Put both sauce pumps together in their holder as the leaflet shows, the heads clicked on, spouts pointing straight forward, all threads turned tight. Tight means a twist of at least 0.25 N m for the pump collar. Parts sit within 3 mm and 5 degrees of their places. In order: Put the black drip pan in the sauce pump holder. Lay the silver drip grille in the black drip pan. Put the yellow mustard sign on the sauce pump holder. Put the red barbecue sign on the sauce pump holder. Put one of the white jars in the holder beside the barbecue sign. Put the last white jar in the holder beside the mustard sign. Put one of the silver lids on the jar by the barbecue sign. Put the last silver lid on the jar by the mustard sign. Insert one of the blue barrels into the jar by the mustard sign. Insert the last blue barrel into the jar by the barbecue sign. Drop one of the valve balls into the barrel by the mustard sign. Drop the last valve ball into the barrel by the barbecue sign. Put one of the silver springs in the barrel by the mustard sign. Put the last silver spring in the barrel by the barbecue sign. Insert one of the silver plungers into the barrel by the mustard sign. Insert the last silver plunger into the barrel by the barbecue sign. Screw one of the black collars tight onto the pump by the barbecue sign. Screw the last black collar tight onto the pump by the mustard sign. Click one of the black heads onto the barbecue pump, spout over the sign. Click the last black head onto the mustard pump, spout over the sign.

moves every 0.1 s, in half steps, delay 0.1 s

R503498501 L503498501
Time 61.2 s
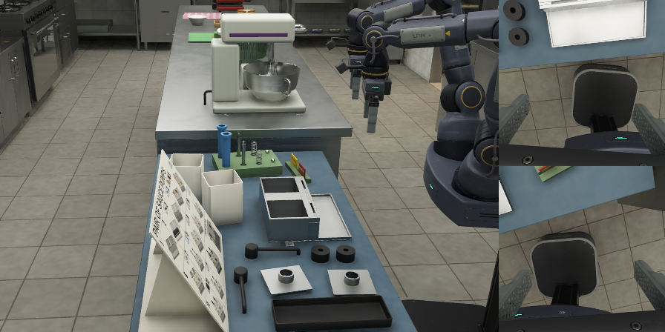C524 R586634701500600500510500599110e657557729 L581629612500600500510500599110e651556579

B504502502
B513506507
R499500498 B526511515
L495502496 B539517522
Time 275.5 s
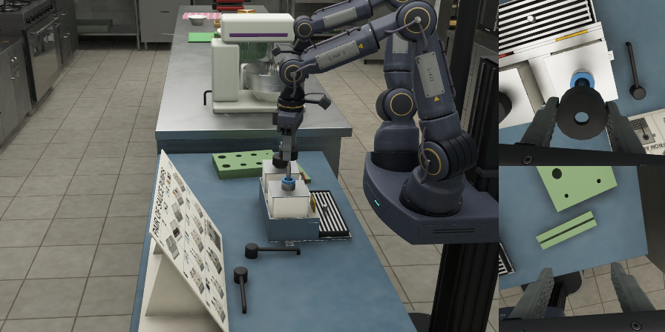C524 R543641710500600500508500600061e617557709 L528648602500600499474499404048e600558600

hold
hold
L502498496
hold
hold
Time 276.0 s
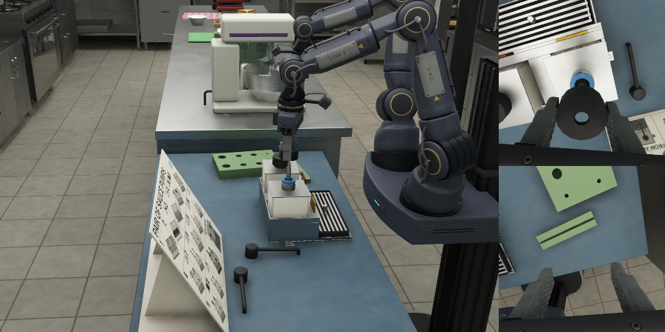C524 R543641710500600500508500600061e617557709 L528648602500600499473499404048e600558601

hold
L503512498503498501500e495506512
L503526498e491510524
L503538498e486512523
L502540499e483510515
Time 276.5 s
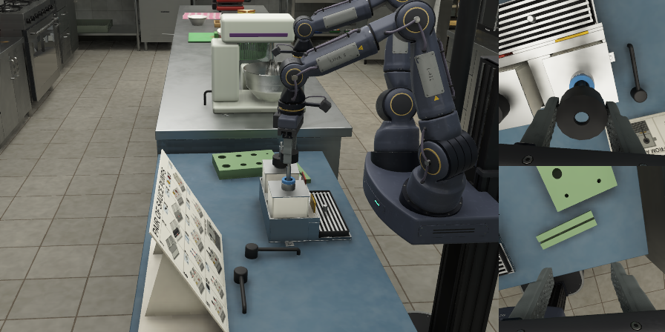C524 R543641710500600500508500600061e617557709 L528651601500600500474500403048e599559603

L501540497e480510510
L502536499e484510507
L503526498e487508505
L503518498
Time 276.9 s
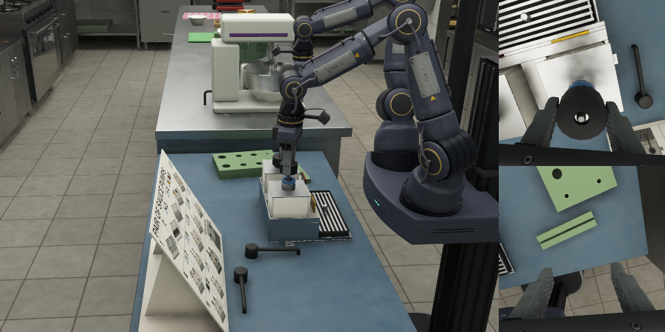C524 R543641710500600500508500600061e617557709 L528659601500600500474500403048e595561605

hold
L502502499
hold
hold
L502510499
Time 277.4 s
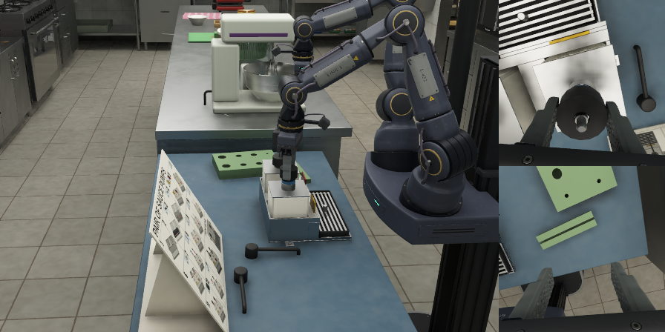C524 R543641710500600500508500600061e617557709 L528662601500600500474500403048e594562606

L502520499
L503526498
L504524500
L503516498
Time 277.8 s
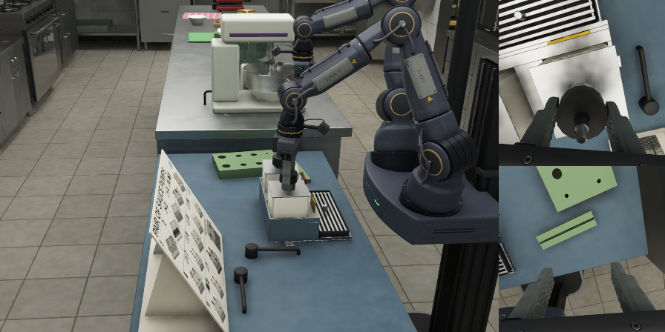C524 R543641710500600500508500600061e617557709 L528666601500600500474500403048e593563607

L502504499
hold
hold
L502504499503546501500
L502504499503592501500
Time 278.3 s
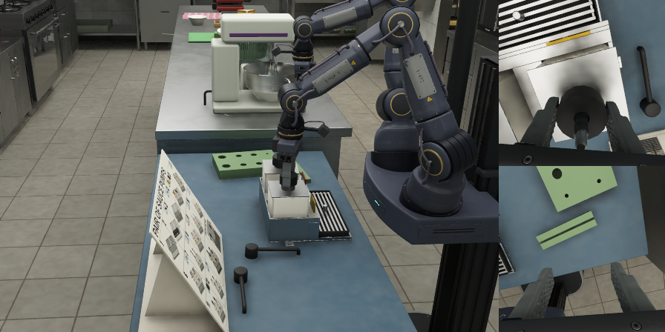C524 R543641710500600500508500600061e617557709 L528667601500600500472500404048e592563607

L502504499501614502500
L502504499501618502500
L502504499503618501500
L503504501503618501500
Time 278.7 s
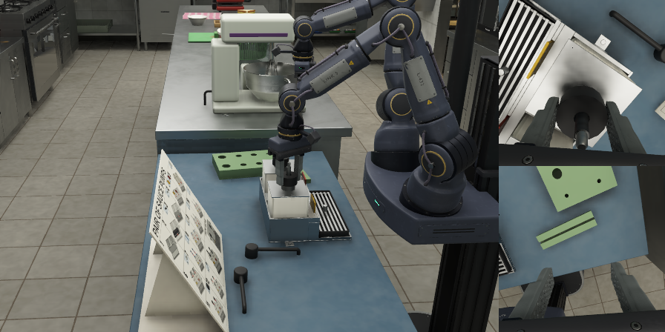C524 R543641710500600500508500600061e617557709 L528667601501600500412501453048e590561598

L503504501503616501500
L503504501502616499500
L503504501500616500500
L503504501503620501500
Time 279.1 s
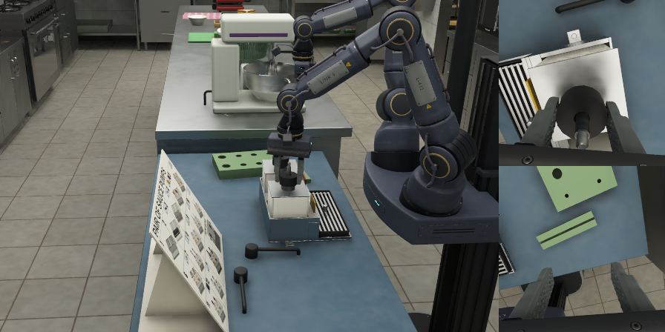C524 R543641710500600500508500600061e617557709 L528667601501600500406501533048e588560588

L503504501502616499500
L504504500500618500500
L504504500501618502500
L503504498502618499500
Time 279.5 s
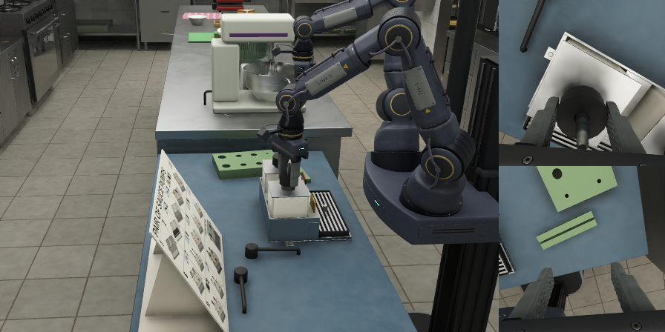C524 R543641710500600500508500600061e617557709 L528667601500600500460500592048e586561580

L503504498502618499500
L503504498501618502500
L503504498501618502500
L502502499502618499500
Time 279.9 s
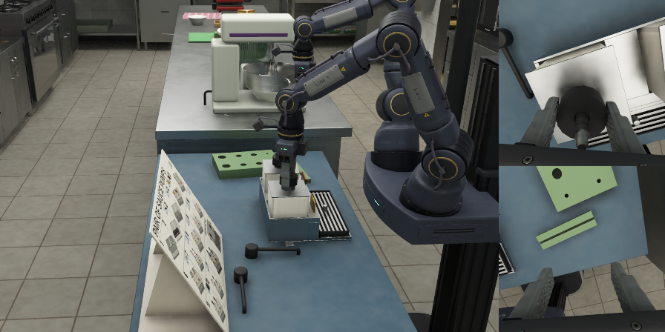C524 R543641710500600500508500600061e617557709 L528667601500600500541500591048e585562573

L502502499502618499500
L503502498501616502500
L503502498501618502500
L502502499502618499500
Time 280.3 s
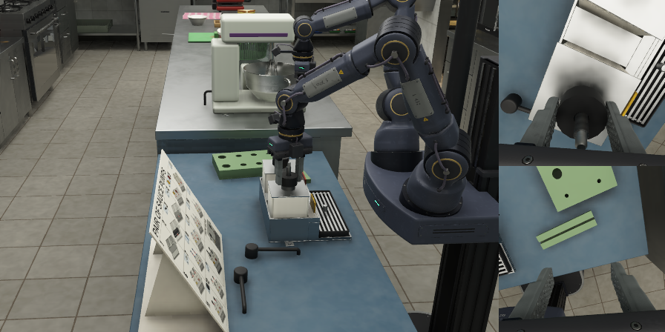C524 R543641710500600500508500600061e617557709 L528667602499600500595501531048e583564567

L501502497502616499500
L501502497500616500500
L502502499501616502500
L502502499503620501500
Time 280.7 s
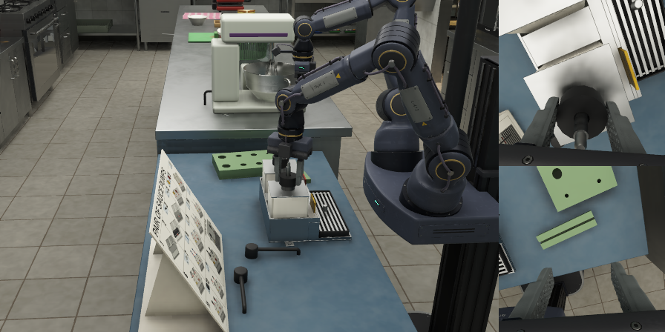C524 R543641710500600500508500600061e617557709 L528667601500600500588500452048e581567561

L502502499500620500500
L502502499500620500500
L502502499502618499500
L502502499502618499500
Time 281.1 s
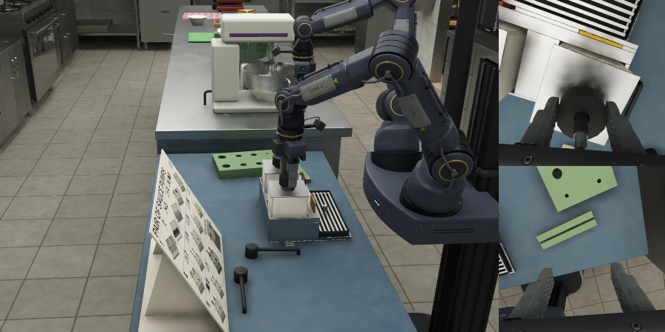C524 R543641710500600500508500600061e617557709 L528667601500600500523500403048e579570556

L502502499501618502500
L503502501501608502500
L501502502502570499500
L501502502502528499500
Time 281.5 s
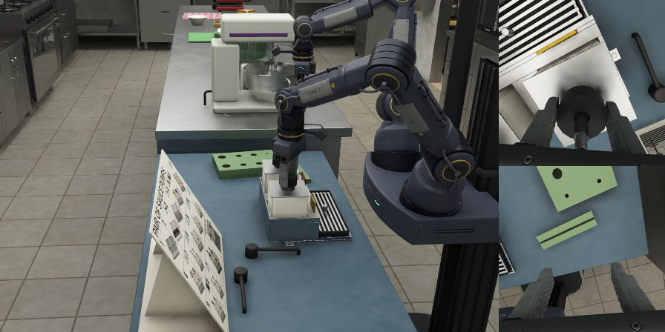C524 R543641710500600500508500600061e617557709 L528667601500600500448500415048e576574550

hold
hold
L503502501502500499510
hold
hold
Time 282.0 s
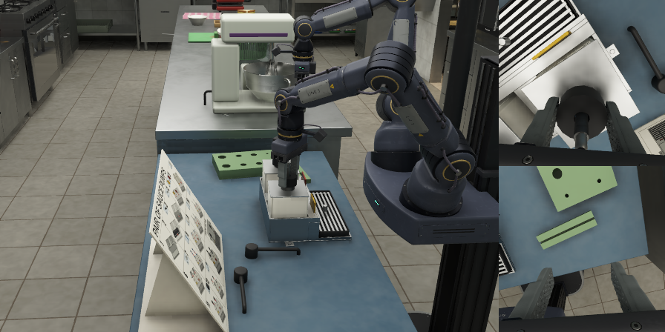C524 R543641710500600500508500600061e617557709 L528667601500600500443501418048e576574550

L502500499
L502498499500492500500
L502498499500456500500
L502498499500418500500
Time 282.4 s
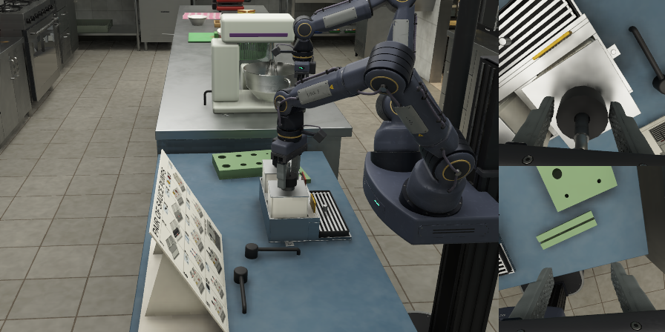C524 R543641710500600500508500600061e617557709 L528668601501600501445501417058e576575550

L502498499500396500500
L503498501500392500500
L502498499500388500500
L502498499497388499500
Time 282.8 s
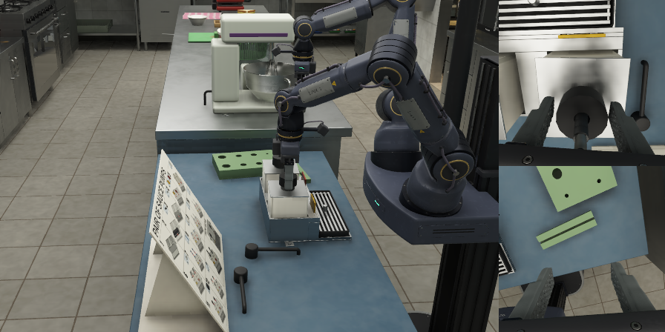C524 R543641710500600500508500600061e617557709 L528668601500600501507501400058e578571554

L502500499499388498500
L502500499500392500500
L502498499500390500500
L502498499500390500500
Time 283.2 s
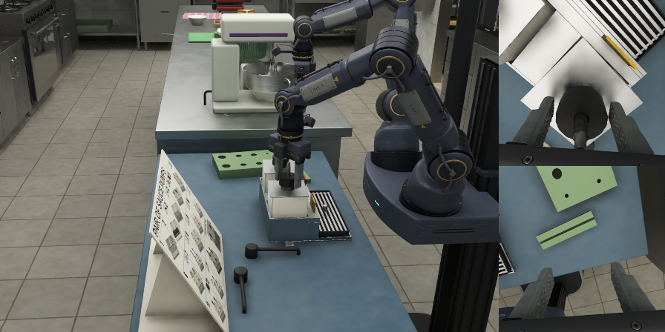C524 R543641710500600500508500600061e617557709 L528668601500600501576500435058e580568559

L502498499500390500500
L502500499499390498500
L503498501499388498500
L502498499499392498500
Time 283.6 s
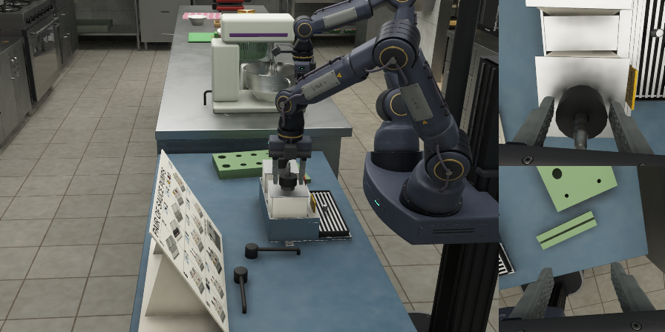C524 R543641710500600500508500600061e617557709 L528668601500600501600500509058e582565564

L502498499500390500500e510488536
L502500499500390500500
L503500501500392500500
L503500498499390498500
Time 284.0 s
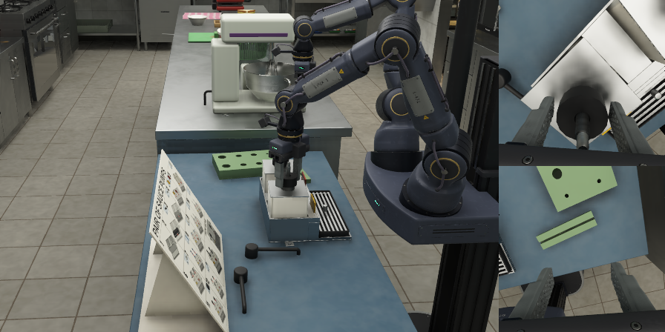C524 R543641710500600500508500600061e617557709 L528668601500600500564500577058e584563571

L502498499499390498500
L502498499500388500500
L502498499500392500500
L503500498500390500500
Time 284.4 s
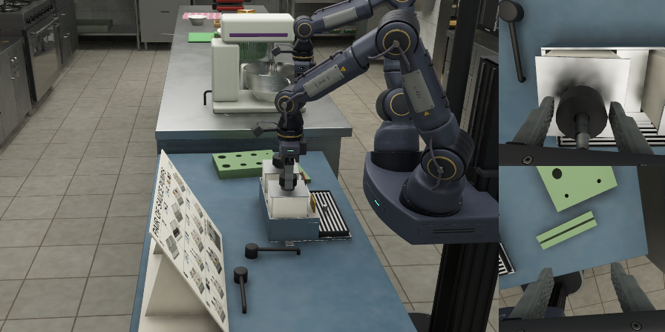C524 R543641710500600500508500600061e617557709 L528668601501600500490500600058e585562577

L502498499500390500500
L503498501499390498500
L503498501499390498500
L502500499500390500500
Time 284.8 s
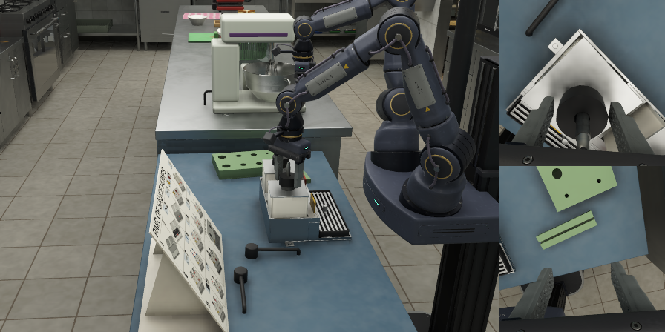C524 R543641710500600500508500600061e617557709 L528668601501600500423500564058e587561584

L502500499498390501500
L502500499500390500500
L502498499500390500500
L503498498500390500500
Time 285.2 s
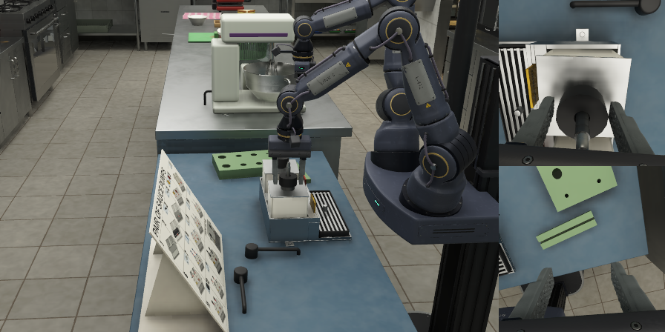C524 R543641710500600500508500600061e617557709 L528668602501600501400501490058e589561592

L503498498500390500500
L502500499500390500500
L502500499500392500500
L502500499499398498500e506516557
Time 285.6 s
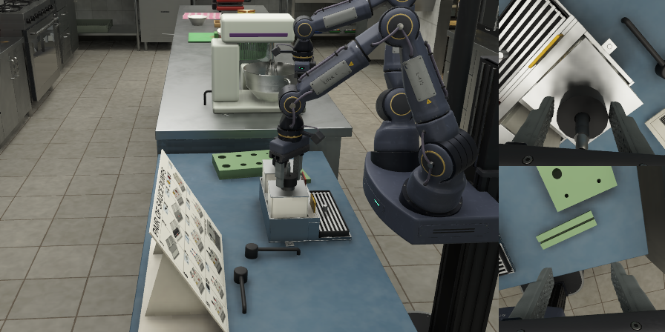C524 R543641710500600500508500600061e617557709 L528668601500600501438501422058e590562601

L502498499500436500500
L500498500500474500500
hold
hold
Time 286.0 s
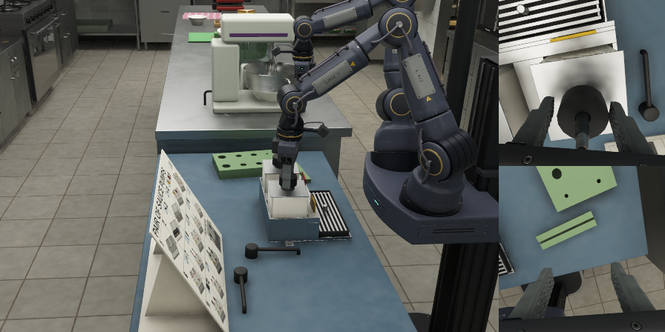C524 R543641711500600500508500600061e617557709 L528668602500600501482501402058e591564609

L503500498500502500476
hold
hold
hold
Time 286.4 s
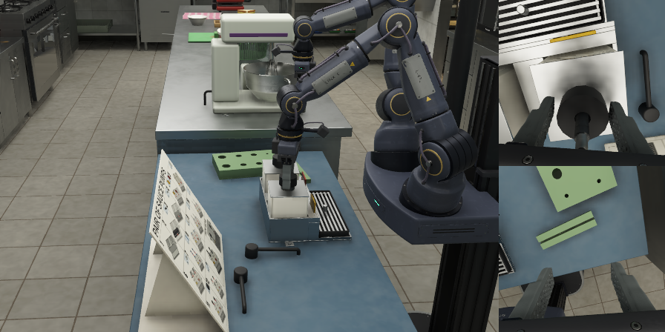C524 R543641710500600500508500600061e617557709 L528668602501600501481501402051e591564609

L502498499500506500500
L502498499500542500500
L502500499501584502500
L502500499501606502500
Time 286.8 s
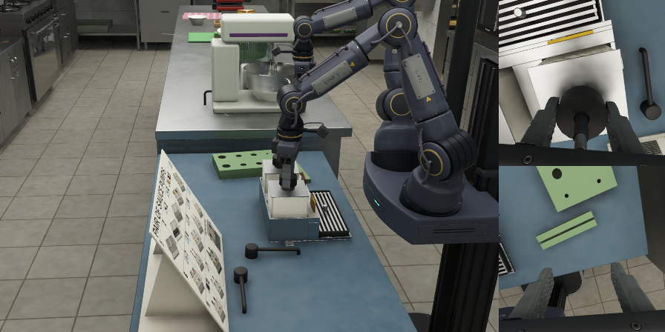C524 R543641710500600500508500600061e617557709 L528668602501600501470501404048e591564607

L502500499501612502500
L502500499501608502500
L502500499501610502500
L502500499501610502500
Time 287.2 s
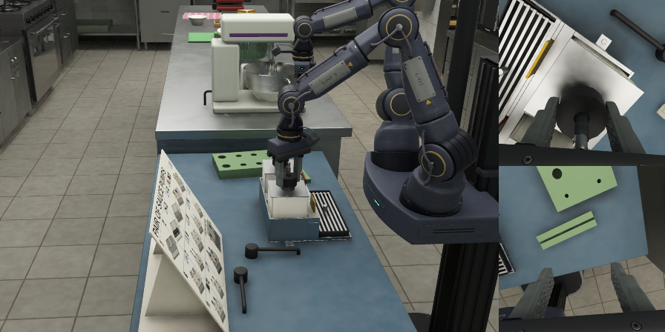C524 R543641710500600500508500600061e617557709 L528668601501600500412501452048e589561598

L502500499501610502500
L502500499503610501500
L502500499503610501500
L503500498503608501500
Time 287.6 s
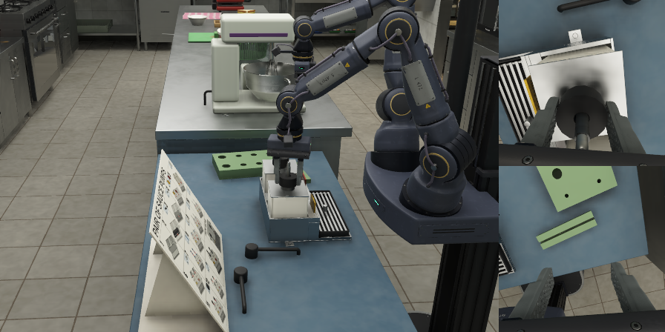C524 R543641710500600500508500600061e617557709 L528668601501600500404501529048e588561589

L502500496503610501500
L502500499503610501500
L502500499503612501500
L502500499500610500500
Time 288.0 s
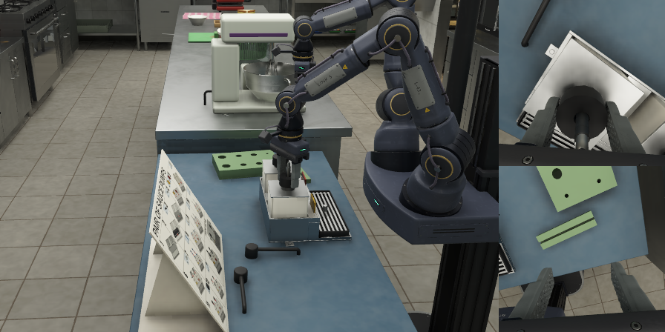C524 R543641710500600500508500600061e617557709 L528668601501600500452501588048e586561581

L502500499502610499500
L502500499502610499500
L502500499503610501500
L502500499503610501500
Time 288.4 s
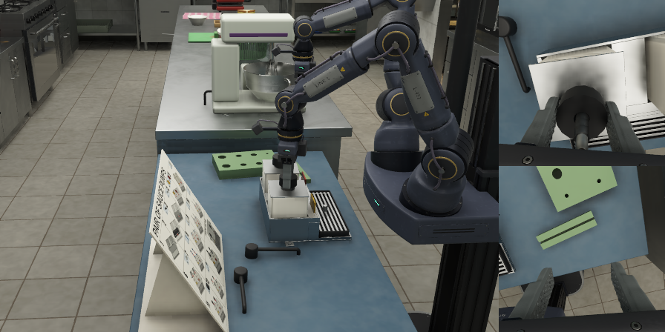C524 R543641710500600500508500600061e617557709 L528668601500600499537501593048e584563573

L502500499502610499500
L502500499502610499500
L502500499502610499500
L503500498502610499500
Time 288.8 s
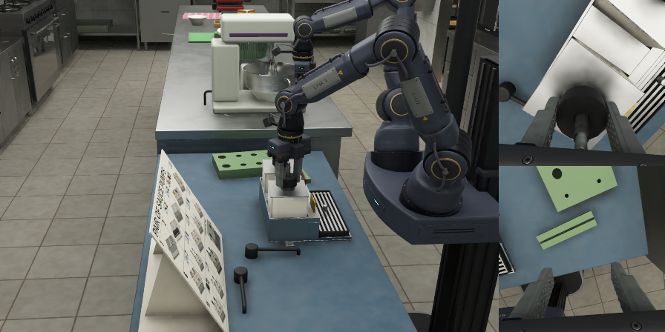C524 R543641710500600500508500600061e617557709 L528668601500600500588500548048e582564568

L502500499502612499500
L502500499502610499500
L502500499500608500500e492510479
L503500498501610502500
